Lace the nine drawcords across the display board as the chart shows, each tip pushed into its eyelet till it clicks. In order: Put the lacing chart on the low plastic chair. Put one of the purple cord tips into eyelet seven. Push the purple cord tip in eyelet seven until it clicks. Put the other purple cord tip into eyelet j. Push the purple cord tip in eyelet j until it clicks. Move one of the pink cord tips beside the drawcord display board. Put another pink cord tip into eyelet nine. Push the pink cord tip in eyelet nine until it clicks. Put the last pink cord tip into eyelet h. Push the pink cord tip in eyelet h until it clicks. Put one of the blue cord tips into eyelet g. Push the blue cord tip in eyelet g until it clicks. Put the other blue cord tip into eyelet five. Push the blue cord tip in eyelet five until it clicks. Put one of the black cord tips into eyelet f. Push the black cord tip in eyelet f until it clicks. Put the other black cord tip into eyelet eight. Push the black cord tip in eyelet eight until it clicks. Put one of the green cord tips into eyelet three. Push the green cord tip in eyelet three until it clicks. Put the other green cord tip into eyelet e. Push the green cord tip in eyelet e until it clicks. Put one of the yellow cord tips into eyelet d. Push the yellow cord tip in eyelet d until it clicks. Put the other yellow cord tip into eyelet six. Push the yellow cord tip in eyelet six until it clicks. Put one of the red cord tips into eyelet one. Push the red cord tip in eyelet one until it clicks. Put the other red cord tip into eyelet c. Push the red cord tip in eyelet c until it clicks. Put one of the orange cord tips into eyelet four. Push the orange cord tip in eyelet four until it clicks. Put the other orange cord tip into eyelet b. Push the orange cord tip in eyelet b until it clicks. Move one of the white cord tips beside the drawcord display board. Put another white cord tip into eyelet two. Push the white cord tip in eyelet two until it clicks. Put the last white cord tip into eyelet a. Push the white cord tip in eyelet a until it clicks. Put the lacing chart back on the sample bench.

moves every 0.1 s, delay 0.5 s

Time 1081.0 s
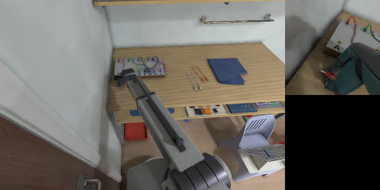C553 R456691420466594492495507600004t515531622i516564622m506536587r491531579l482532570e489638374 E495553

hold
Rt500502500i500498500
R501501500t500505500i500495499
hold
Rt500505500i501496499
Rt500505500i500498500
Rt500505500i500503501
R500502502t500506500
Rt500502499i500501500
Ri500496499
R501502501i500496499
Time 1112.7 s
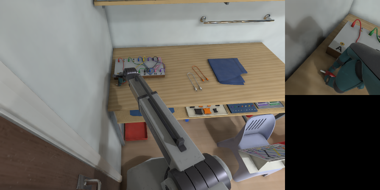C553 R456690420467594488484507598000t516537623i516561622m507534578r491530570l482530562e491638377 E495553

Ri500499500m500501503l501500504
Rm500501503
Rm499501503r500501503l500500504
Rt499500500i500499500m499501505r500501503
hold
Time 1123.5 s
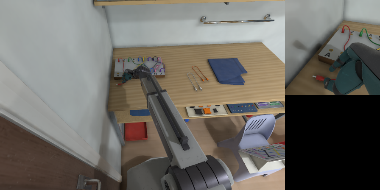C553 R465682422438578487484505599004t515531622i515564622m506536587r492531578l482532570e510639378 E495553

hold
hold
hold
R494502500500499500500
R487506499500498500500
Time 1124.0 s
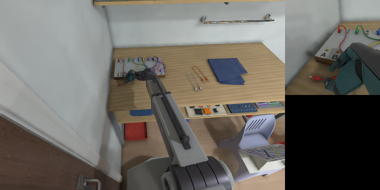C553 R468683422430570486484504599004t515531622i515564622m506536587r492531578l482532570e516644378 E495553

R482509498500497501500
R479511497500497501500
R481512497
R486512498500499500500
R492510499
R497506500
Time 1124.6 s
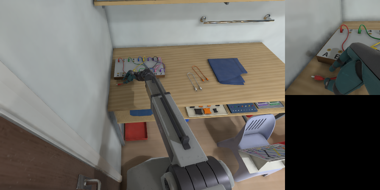C553 R463685422430570484481503598004t515531622i515564622m506536587r492531578l482532570e512646379 E495553

R500502501
hold
hold
hold
hold
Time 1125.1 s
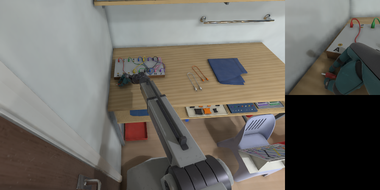C553 R456691420430569483479503598004t515531622i515564622m506536587r492531578l482532570e506651379 E495553

R501501500
Rt500499501
hold
hold
R500501501
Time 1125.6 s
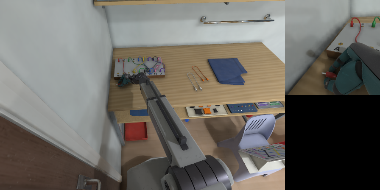C553 R456691420430569483479503598004t515531622i515564622m506536587r492531578l482532570e506651379 E495553

Rt499502500i501497500
Rt499505500i501495499
hold
Rt498505499i500496499
Rt498505500i499503501
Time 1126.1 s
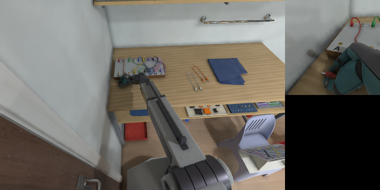C553 R456691420430569483479503598003t516532622i515564622m506536587r492531578l482532570e506651379 E495553

Rt498503499i499506501
Rt499507497i500501500m501499497r500499497l501499499
R501502501t499510497i501494499m501498496r500499496l502499496
R501501501t499509497m501498496r500499496
Rm500498496r500499496l502499496
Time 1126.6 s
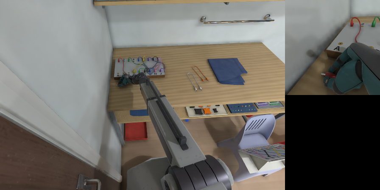C553 R456691420430569483479504598000t517535622i516559622m506536587r492531578l482532570e506651379 E495553

Rm500498496r500499496l501499496
Rt499508498m500498496r500499496l501499496
Rm500499496r500499496l501500497
Ri500493499m500499496r500499496l501500497
hold
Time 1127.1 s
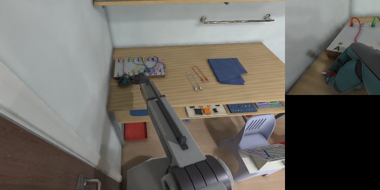C553 R456691420430569483479503598000t517540621i516562622m507535584r492530575l483531566e506651379 E495553

Ri501493498m500499496r500500496
R500500500m500499496l500501499
hold
R500499501t499507498i501494499m500500496r499500497
R500498501t500506498m500500498r499501498l500500501
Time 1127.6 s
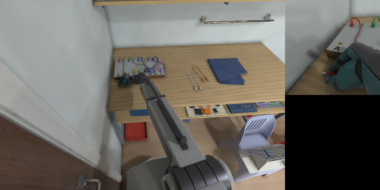C553 R456691420430569483479503598000t517540622i516562622m506533578r492529569l484530560e506651379 E495553

R501497501t500505498i501495499m500500501r499501500l500500503
R501495500m500500503r500501501
R501490501r500500502l501500504
R501484501500501500500m500500503
R500477502501504500500
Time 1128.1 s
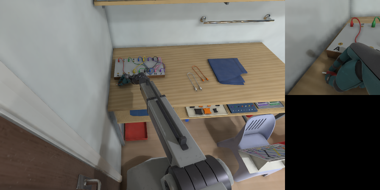C553 R456691420430569483479503598000t516541622i516563622m506533574r492529567l483531559e506651379 E495553

R499468504502506501500
R499461505503509501500
R498456506504511501500
R497454506504512501500
R498459507505514500500
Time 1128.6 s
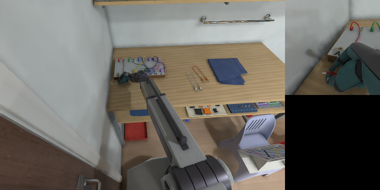C553 R456683421430570485482503598000t516540622i516563622m506533577r492530570l483531562e506644378 E495553

R497472508505516500500t500506498i500494499
R496490509505516500500t500507498m501500500r500500498
R496512509506516499500t500508497i501492498m500500499r500500497l501500500
R496529509506516499500m500500498r500500496l501500499
R496538508505515499500m500500497l501500498
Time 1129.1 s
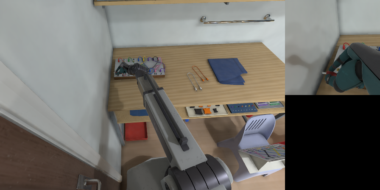C553 R455660425429570506503495600000t516540622i516563622m506533577r492530570l483531562e501627371 E495553

R496540506504513499500r500500496
R497535505503510499500
R499527504502507499500
R500519503501504499500t500506498i500495499
R500512502t500505498i500496499m500500501r499500500l500500502
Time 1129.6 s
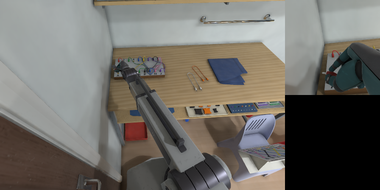C553 R453667430435569533532485594000t516540622i516562622m507533575r492529568l483531560e490635365 E495553

R501505501500501500500m500500503r499500501l500500503
Ri501495499r499500502l500501504
Rm500500503
hold
R501502501
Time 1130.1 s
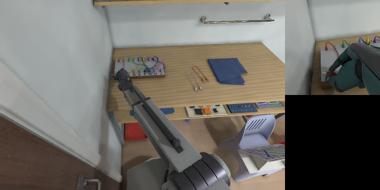C553 R452680432441568543542481589000t515540622i516563622m507533574r492529567l483531559e484647365 E495553

R502506502
R503508503500501500500
R502507503
R501506502
R501506501
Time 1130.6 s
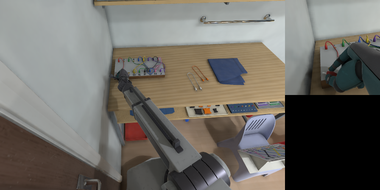C553 R452681432441568543543481589000t515540622i516563622m507533576r492530570l482531562e484648365 E495553

R501506501
Rt498504499i500495499m500500502r500500501l501500502
Rt498503499
hold
hold
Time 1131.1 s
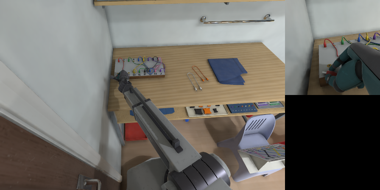C553 R452684433441568544543481588000t516540622i516563622m507533577r492530570l482531562e484651365 E495553

R501502501t499505498i500492499m500501502
R501500501t500510496i502488497m500500501r500500497l501500500
R501499501t500512496i502486497m500499497r500499496l501500497
R501496501m500499496
R501491501t500509497i501491498m500499496r500499496l501500497
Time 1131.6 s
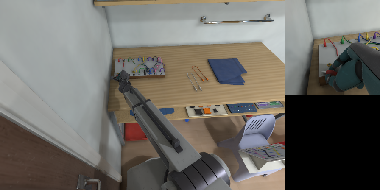C553 R452683432442568545544481588000t516540622i516564622m507533577r492530572l483531563e483650364 E495553

R501485501499500499500t500507497i500496499r500500496
R502477504498498497500m500500499r500501498l501500500
R503471507497497495500m500500501l501500502
R504468511496495492500m500500502
R504469515495493490500
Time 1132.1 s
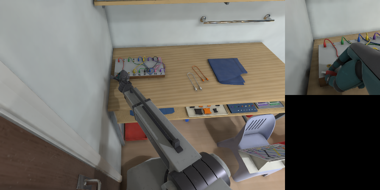C553 R452683433441568544543481588000t515539623i516561622m507533575r492529568l483531560e484649365 E495553

R505471516495492489500r499500500
R505474516495492488500
R505477516495492487500l500500502
R506478516495492487500t501507498
R507480516496492487500
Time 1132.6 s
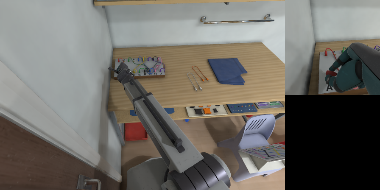C553 R454668438447578535534482592000t515539622i516562622m507533575r492530568l483531560e485633372 E495553

R508482515497492486500
R509485513497492486500
R511487512498492486500
R513489512499492486500
R515492511499492486500
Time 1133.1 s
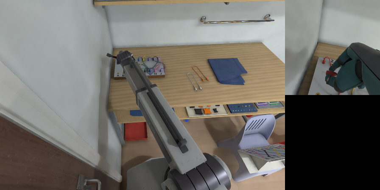C553 R457656445464591520516485598000t515539622i516562622m507533575r492530569l482530561e485616385 E495553

R516495509499492486500
R517496508499492486500
R519499507500492486500
R521502506501491486500
R522504505501491486500t501509497i501494499
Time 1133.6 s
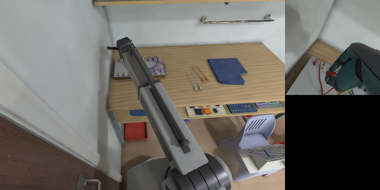C553 R464650451487598512497487599000t515539622i516562622m507533575r492530569l482530561e485606395 E495553

R522505504502491486500t501510496i501493498m500500499r500500497l501501500
R519507502503491485500t501509497i501494499l501501499
R517508500503491485500t501510496i501492498m500500498r500500496
R513509499504491486500t501508497i501493499l501500499
R509509497505491487500t501506498i501494499m501500500r500500498l501500501
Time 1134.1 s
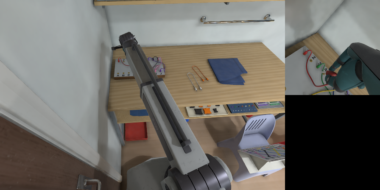C553 R475650455512599512477491597000t515539622i516562622m507533575r492530569l482530561e488604399 E495553

R503511493505491486500m500500501r500500499l501500502
R497513490505491486500m500500502r500500501l501500503
R487516485506490487500
R480520482506490487500
R477527481506491488500
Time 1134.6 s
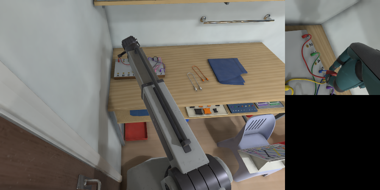C553 R484654455535591523458493590000t515540622i516563622m507533574r492529566l483531559e490610396 E495553

R480533484505493491500
R487533490503496495500
R495529495501498498500t500508497i501493499
R499521499t500509496i501492498r500500498l501500500
R500513500t500507497i500494499
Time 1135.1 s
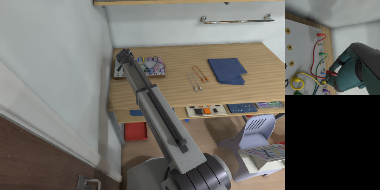C553 R476664447550576541441496581000t516540622i516563622m507533575r492530568l483531561e481623384 E495553

R501507500l501500501
Rm500500501r500500499
Rt500506498
hold
hold
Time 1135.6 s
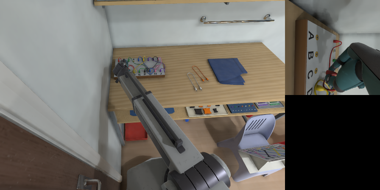C553 R473677444553572545437497578000t515540622i516563622m507533575r492530568l483531560e478635380 E495553

R500501500501500501500
R500502500502500501500
R501503500
R501504500
R501504501
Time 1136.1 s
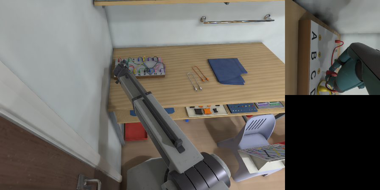C553 R473678444552572545437497578000t515539622i516562622m507533575r492530568l483531561e478636380 E495553

R501503501
R501503500
R501503500
hold
Rt501508497m500500501r499500500
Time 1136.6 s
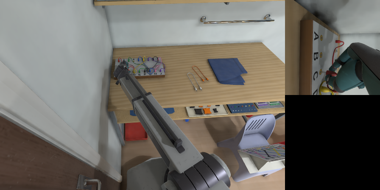C553 R473680444552572546437495578000t515539622i516562622m507533575r492530568l483531561e478638379 E495553

Ri501495499
hold
Rt501509497i501493499r500500499
R501501501t501511496i501491498m500500499r500500497l501500499
R501502500m500500497r500500496l501500498
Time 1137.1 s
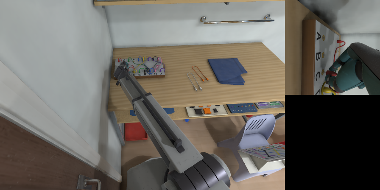C553 R473681444552572546437495578000t515539622i516562622m507533575r492530568l483531561e478639379 E495553

R501503500m500500496l501500497
R501503500t502512495i502489497r500500496
R502503501t502513495i502486497
R502503501t503515494i503484496m500499498r500500497
R501503501t503516493i503481495
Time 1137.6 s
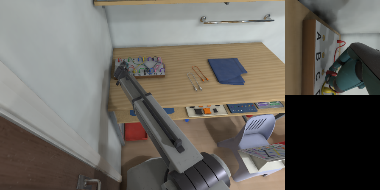C553 R473681444552572546437495578000t515540622i516563622m507533574r492529567l483531560e478639379 E495553

R501503501t503518492i503480494
Rt503521490i503478493
hold
Rt504521490
Rl500501500
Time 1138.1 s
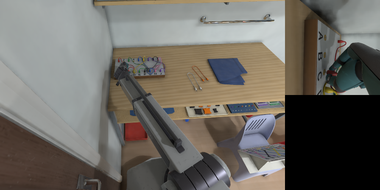C553 R473682444552572546437495578000t515541622i516562622m507533571r492529564l483530557e478640379 E495553

Rt504524488i504476492
R502500500t505525487i505474491
R502499500t503520491i503480494l501500500
Rt501507497i500493498r500499500
Rt499500500i500501500r500500501l500499500
Rt499499500
Rt500499500
Rt500499500i499500500r500500499
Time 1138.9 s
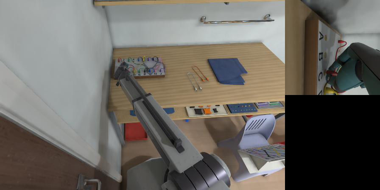C553 R473682444552572546437495578000t515541622i516562622m507532570r492529564l482531557e478640379 E495553

R500499501t500497499i500502500r500500499l500501500
R500497502499500499500t499496499i499503500
R500494502498500498500t500497500
R500493502498500498500t500495500i500501500m500500505r500500504l500501504
R500494502498500498500i500499500m500502511r499501507l500500508
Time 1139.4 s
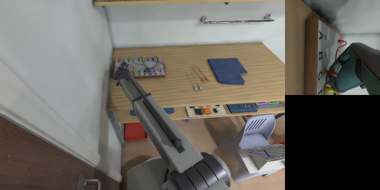C553 R473682444552572546437495578000t515539622i516564622m507532570r492529565l482530557e478640379 E495553

R500496502t500496500i500498500m500502508r499500505l500500510
Ri500497500m500501505r499499506l500500506
Rm500501503r500500505
Rt501501500i500502500m499503508r500502507l501501506
Rt501504500i500499500
